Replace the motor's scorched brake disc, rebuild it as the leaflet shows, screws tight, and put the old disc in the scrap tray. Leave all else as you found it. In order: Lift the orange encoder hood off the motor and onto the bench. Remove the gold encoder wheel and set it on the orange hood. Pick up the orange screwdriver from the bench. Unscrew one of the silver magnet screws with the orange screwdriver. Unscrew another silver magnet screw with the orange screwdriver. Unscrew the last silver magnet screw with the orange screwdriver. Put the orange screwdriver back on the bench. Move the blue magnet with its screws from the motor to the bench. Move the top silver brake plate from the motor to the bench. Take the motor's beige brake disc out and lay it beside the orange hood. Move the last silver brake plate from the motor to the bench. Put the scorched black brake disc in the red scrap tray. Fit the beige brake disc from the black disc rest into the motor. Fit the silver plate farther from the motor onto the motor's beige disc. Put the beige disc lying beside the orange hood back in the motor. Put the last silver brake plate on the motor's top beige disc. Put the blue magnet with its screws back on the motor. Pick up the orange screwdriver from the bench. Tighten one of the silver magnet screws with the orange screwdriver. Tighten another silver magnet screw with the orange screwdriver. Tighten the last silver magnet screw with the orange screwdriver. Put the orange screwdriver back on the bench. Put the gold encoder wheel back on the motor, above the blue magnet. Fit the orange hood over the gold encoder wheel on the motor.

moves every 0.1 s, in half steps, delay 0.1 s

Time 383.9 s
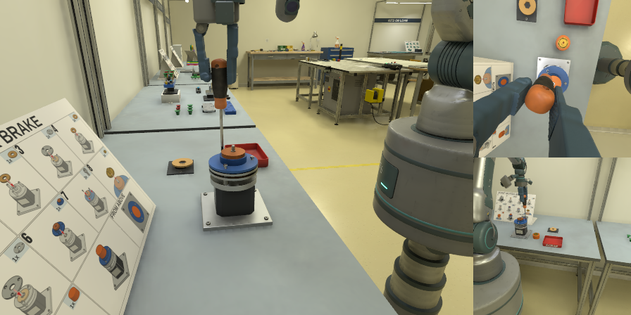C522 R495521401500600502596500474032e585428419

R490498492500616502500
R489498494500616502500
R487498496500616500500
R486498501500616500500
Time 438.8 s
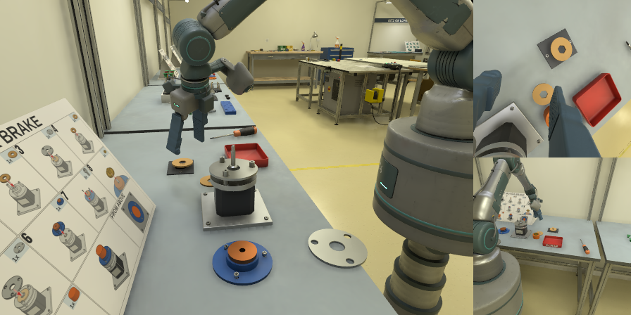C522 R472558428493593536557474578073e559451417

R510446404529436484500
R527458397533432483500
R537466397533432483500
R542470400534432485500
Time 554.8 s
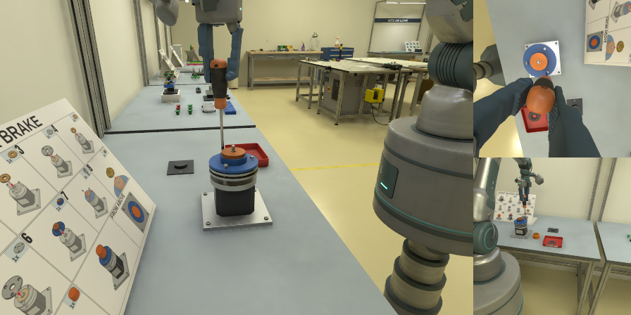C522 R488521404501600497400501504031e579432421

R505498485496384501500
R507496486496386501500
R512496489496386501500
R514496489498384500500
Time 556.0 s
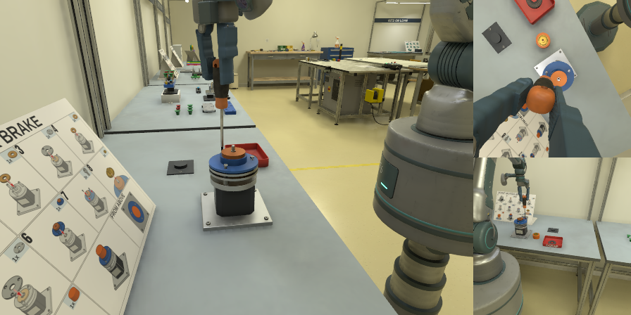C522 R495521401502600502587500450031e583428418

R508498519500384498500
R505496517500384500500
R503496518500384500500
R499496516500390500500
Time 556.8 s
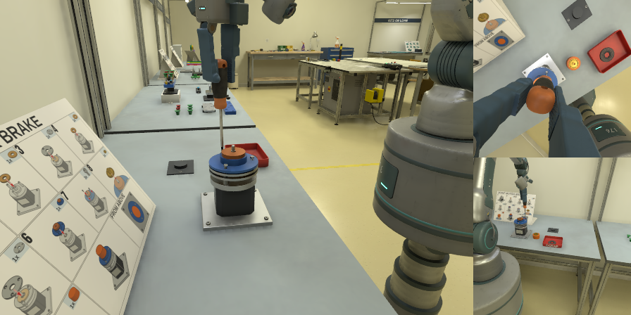C522 R495521406498600503566499575031e586427421

R506504499500530500500
R509502494502562500500
R508502488502588498500
R506500487500606498500
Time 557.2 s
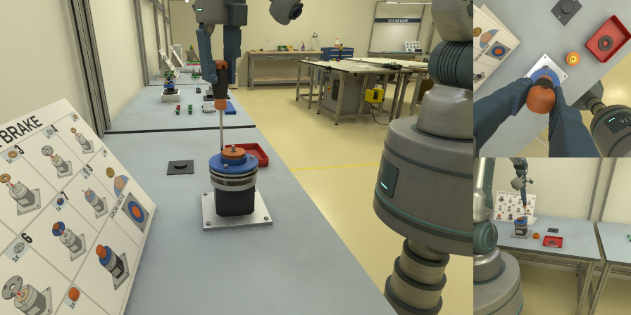C522 R495521405499600504591500542031e586427420

R503500485500614500500
R501500485500616500500
R497498486500614500500
R494498489498614500500
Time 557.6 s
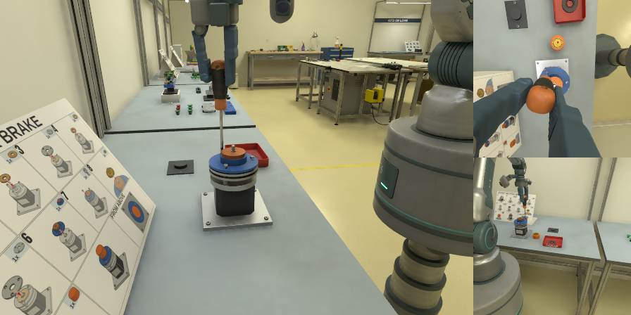C522 R495521401502600504591500458031e583429418

R492498491498616502500
R491498494500614502500
R487498496500614502500
R486498501500614502500
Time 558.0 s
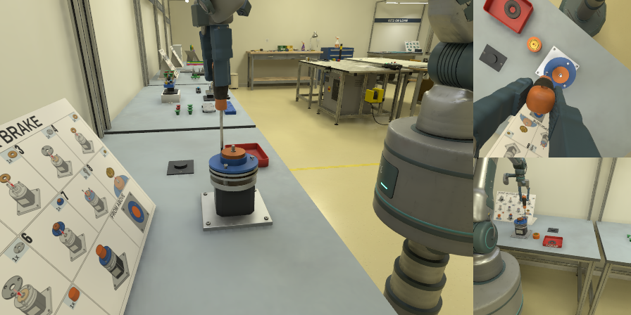C522 R492521399504600502526500403031e579431417

R487498507500614502500
R487498509500614502500
R490498512500614502500
R493498514502612502500
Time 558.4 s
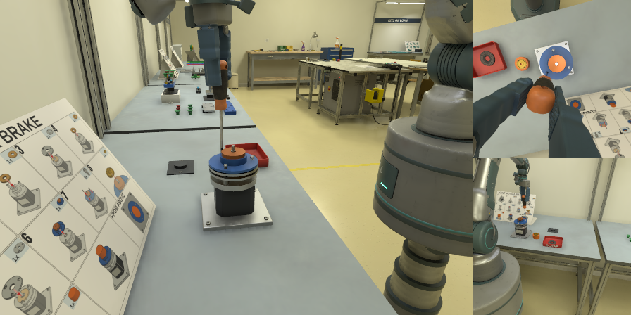C522 R489521401504600497443500418031e577433419

R497498515502612502500
R499498516504614501500
R502498518504614501500
R504498520502614500500
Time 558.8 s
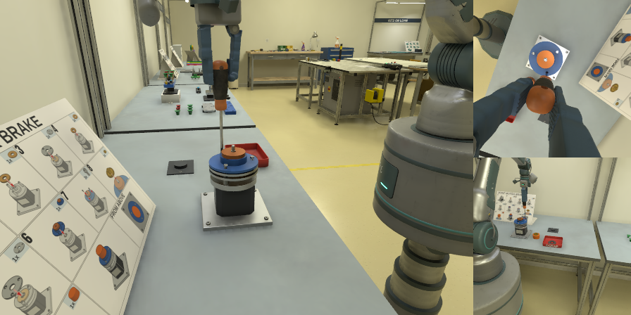C522 R488521404500600496400500491031e579431421

R508498519502614500500
R511500516504614499500
R515500513504614499500
R516500511504606497500
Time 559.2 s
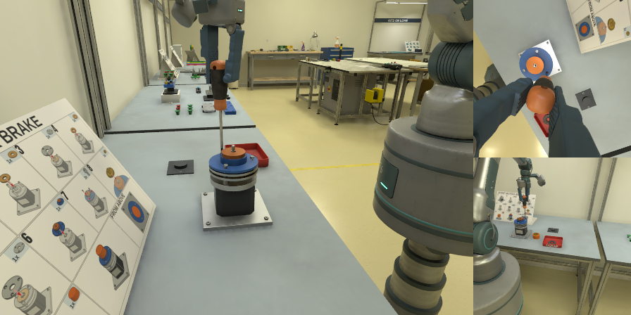C522 R489521407497600497429499570031e582429422

R511500506502564498500
R507500503502522498500
hold
hold
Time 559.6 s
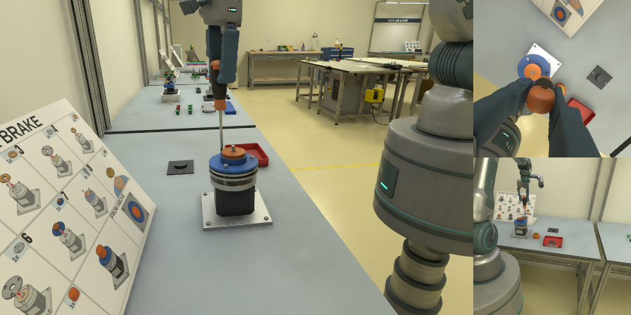C522 R490521407496600498453500588031e583428422

R504496501
R502494500502490498500
R497492496502450498500
R493494493500406498500
R492494491500386498500
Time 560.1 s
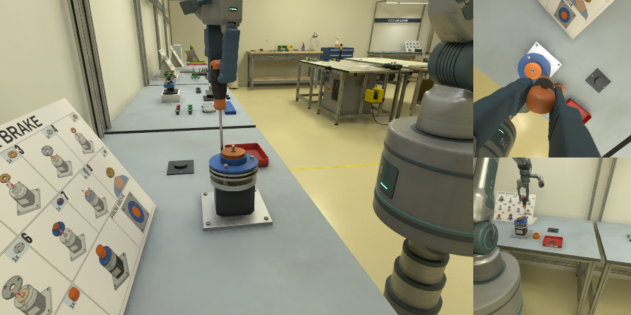C522 R489521407498600498432500573031e581430421

R494498489498384500500
R497498486498384500500
R501496485496384501500
R503496485496384501500
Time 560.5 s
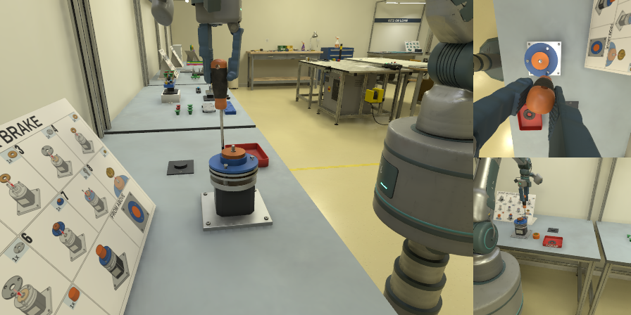C522 R488521404501600498400501493031e578432420

R507496486498384500500
R512496487498384500500
R514496489496384501500
R517496493496384499500
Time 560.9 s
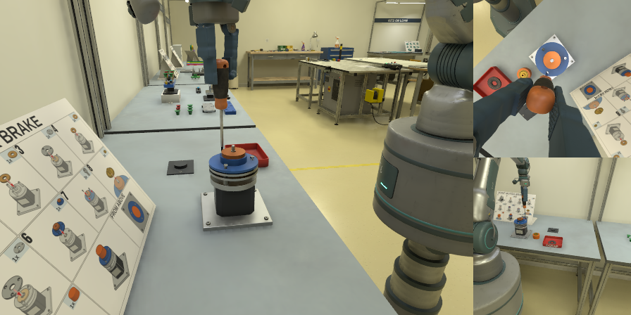C522 R489521400503600498443500418031e579432419

R518496497498384498500
R518498500500384498500
R519498504500384500500
R518498507498384498500
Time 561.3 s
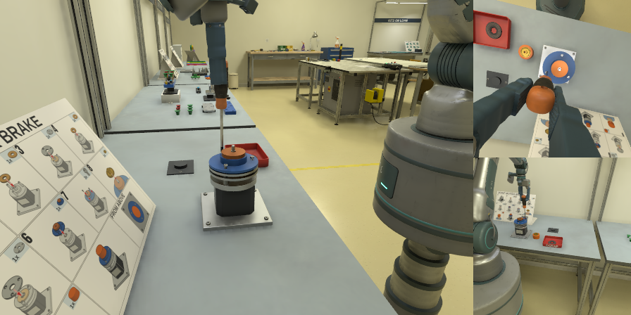C522 R492521400504600501527500404031e581430418

R518496511498384498500
R515496513500386498500
R513496514500386500500
R509496517500384498500
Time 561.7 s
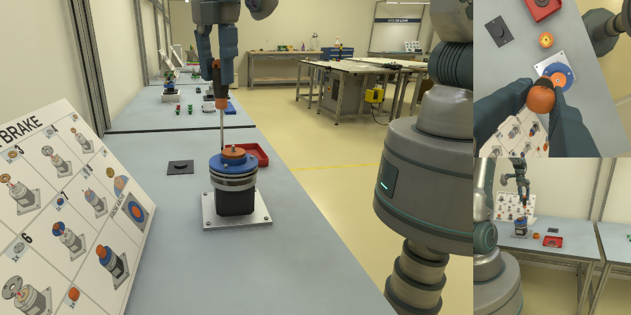C522 R495521402502600503592500460031e584428419

R506498519500384498500
R502498518500384498500
R499498516502388500500
R498498513502412500500
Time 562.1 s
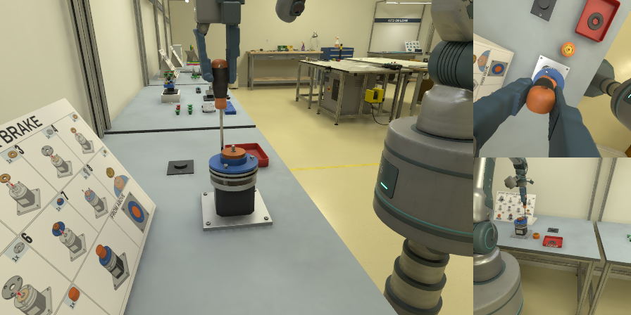C522 R495521405499600503589500545031e586427420

R500498508502442500500
R501500506500470498500
R503502504500496498500
R506504499500530500500
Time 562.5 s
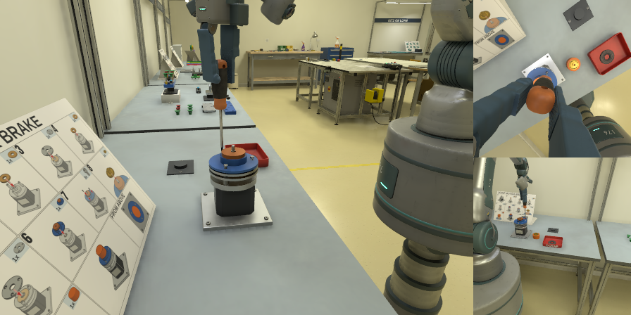C522 R494521406498600503566500575031e586427421

R509502494502562500500
R510502490502590500500
R507500486502608498500
R503500485500614498500
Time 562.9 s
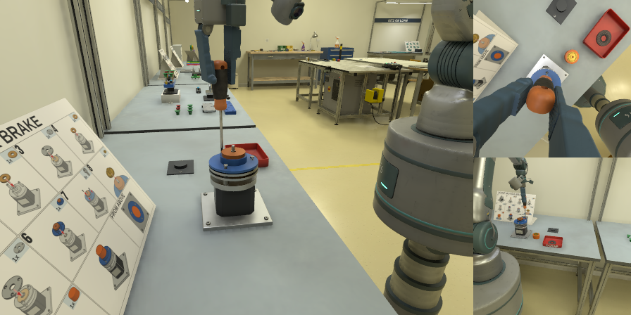C522 R496521404499600504595500532031e585427419

R501500485500614500500
R497500486500614500500
R494500489500614500500
R490498492498616500500
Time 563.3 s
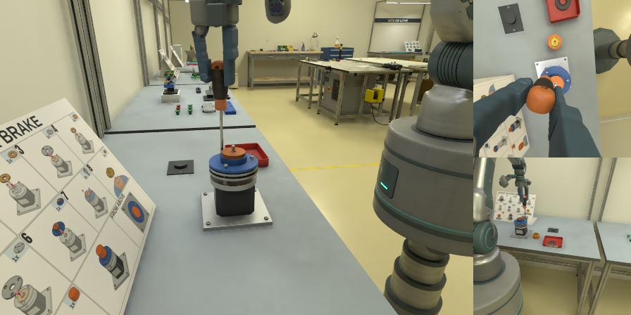C522 R495521401503600504586500448031e582430417

R489498494500616502500
R489498498500614502500
R488498500500614502500
R489498504500614502500
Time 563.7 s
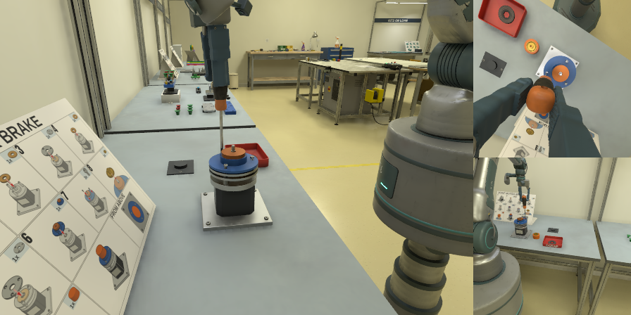C522 R491522399505600501515500401031e579432418

R487498509502614502500
R490498512502614502500
R493498514502614502500
R497498517504612501500
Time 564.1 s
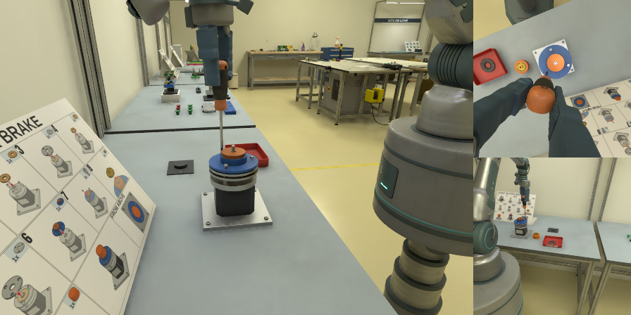C522 R488522401504600497434500425031e577433419

R499498516504612501500
R502498518504614499500
R504498520504614499500
R510498518504614499500
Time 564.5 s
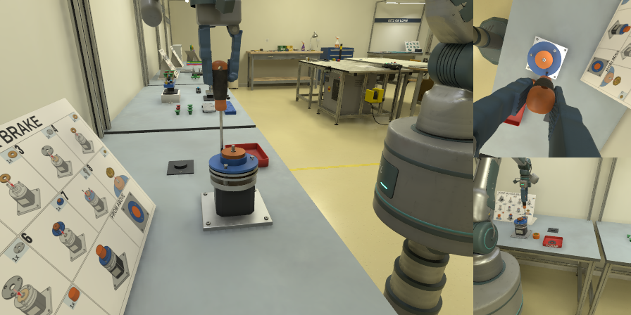C522 R487522404500600496400500502031e579431421

R513500516504614499500
R515500513504612497500
R516500511504606497500
R512500508504566497500
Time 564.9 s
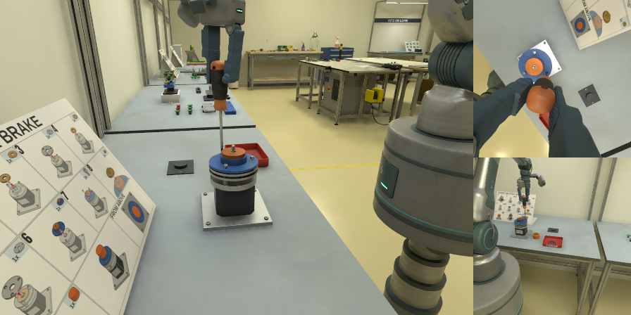C522 R489522407496600498436500577031e583428422

R507500505502522498500
R505500503501502496500
hold
hold
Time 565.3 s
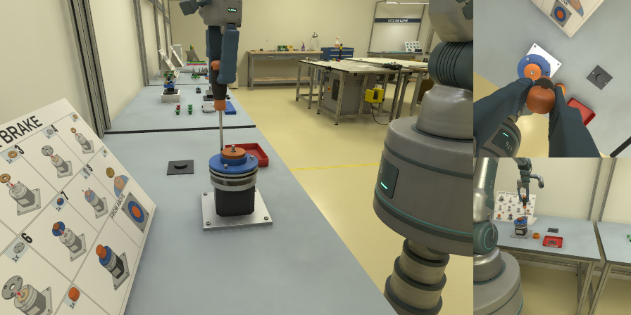C522 R490522408496600498453500588031e583428422

R504496501
R502494500502490498500
R497492496502450498500
R493492493500406498500
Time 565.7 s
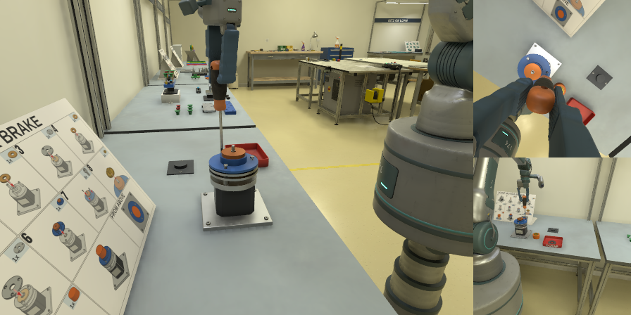C522 R490521407497600499446500584031e582429422

R492494491500386498500
R491498487498384500500
R497498486496384501500
R501498485496384501500
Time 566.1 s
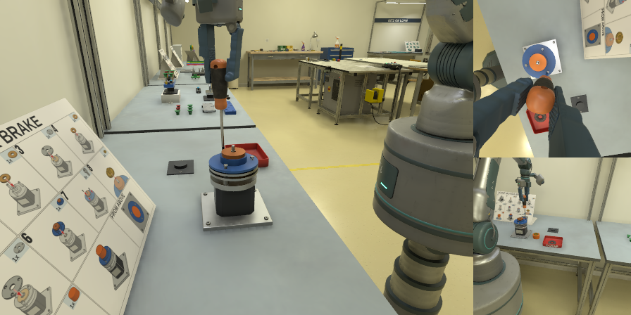C522 R488521405501600498401501515031e579432420

R505496485498386500500
R507496486498386500500
R510496488496384499500
R515496491496384499500
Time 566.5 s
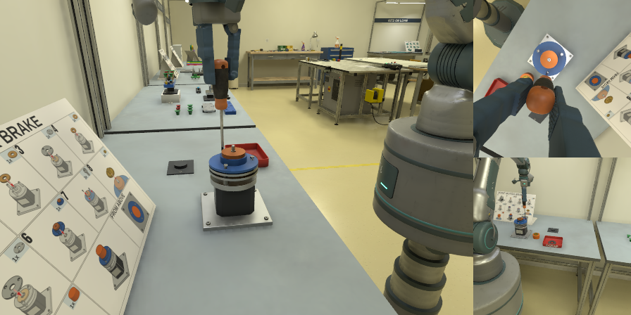C522 R488521401503600498426501433031e578432419

R517498493496384501500
R520496496498384500500
R518496500498384498500
R519498502498384498500
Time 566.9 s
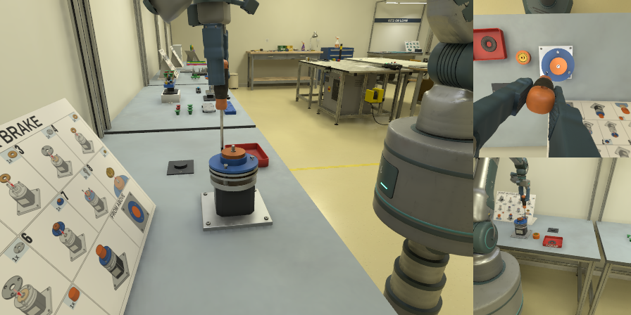C522 R491521399503600500505500400031e580431418

R518498507500384498500
R518496509500384498500
R515496513500384498500
R513496516500384498500
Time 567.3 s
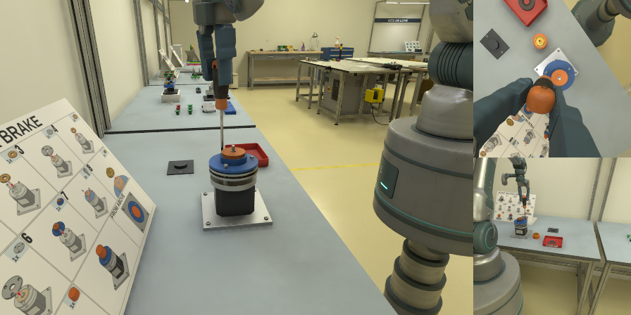C522 R495521401502600503581500441031e583429418

R510496518500384498500
R506498519500384498500
R502498518500384498500
R499498516500390500500
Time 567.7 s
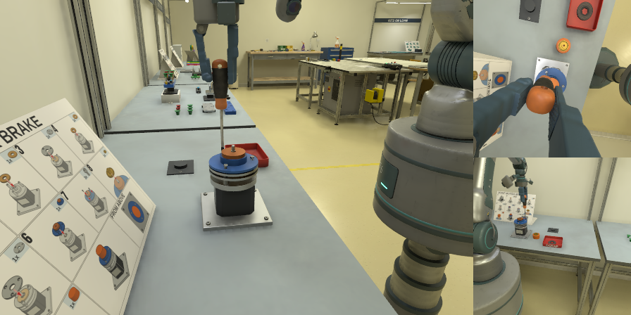C522 R496521404500600503597499525031e585427420

R498498513500414500500
R500496510500442500500
R501500506502470500500
R502504502502496500500
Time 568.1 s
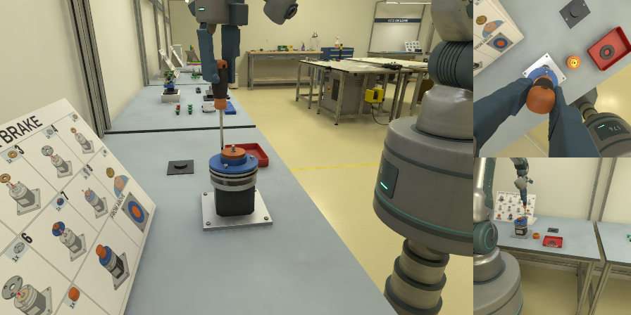C522 R495521406498600502567500574031e586427421

R506504497502530500500
R509502494502562498500
R508502490502590498500
R508500488500606498500
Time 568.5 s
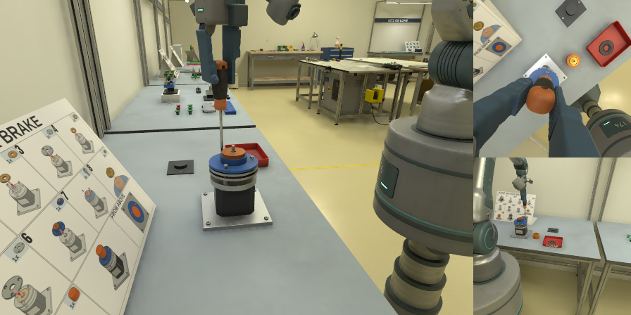C522 R495522405498600504587500550031e585427419

R506500487500612500500
R501500485500614500500
R497500486500616500500
R493498487500616500500
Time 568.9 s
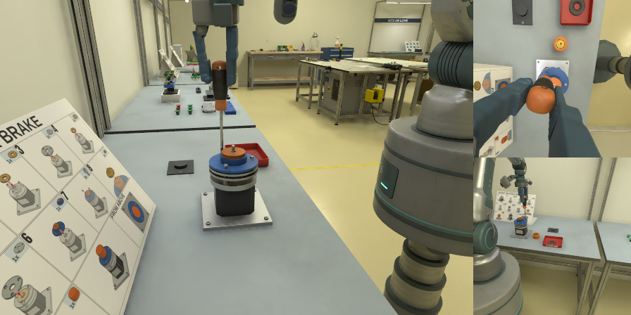C522 R495522402502600504595500468031e583429418

R490498492500614500500
R489498494500614500500
R489498498500614502500
R488498500500614502500
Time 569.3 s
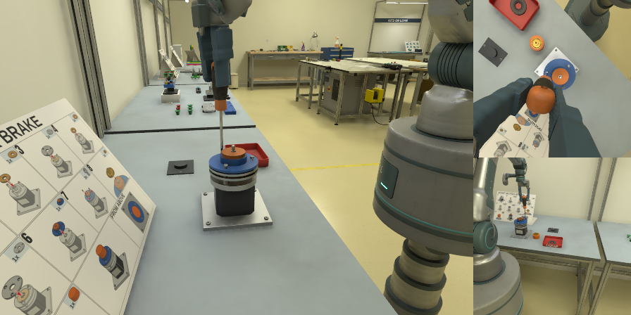C522 R492522399505600502536500407031e579432417

R489498504500614502500
R487498509502614502500
R490498512502612502500
R493498516502612502500
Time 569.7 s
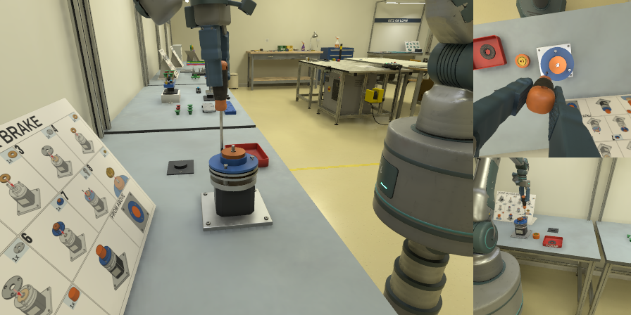C522 R489522400504600498452500412031e577433419

R495498517502614502500
R499498516504614501500
R502498518504614499500
R506498519504614499500
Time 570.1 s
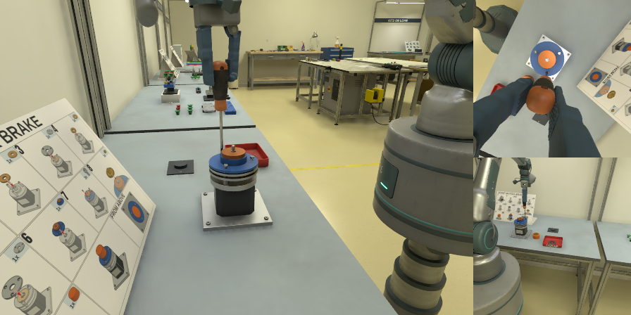C522 R487522403501600496402500480031e579432421

R510498518504614499500
R513500516504612499500
R515500513504612497500
R516500511504606497500
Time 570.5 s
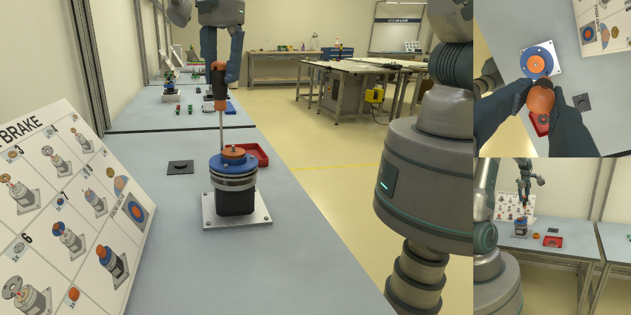C522 R489522407497600497421499562031e582429422

R512500508504566497500
R507500505501522496500
hold
hold
